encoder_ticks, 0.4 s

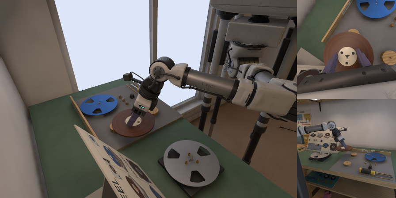R joints -38 96 79 112 87 70 -14, 716 -237 111, 22 -41 -88, -88 -47 0, 57. Torso joints 548. Camera 1074 124 520, -66 -52 -55, -61 79 -1
1617,3146,2951,3323,3035,2846,1885,57,548

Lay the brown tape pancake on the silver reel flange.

1450,3103,2913,3384,2993,2882,1999,47,548
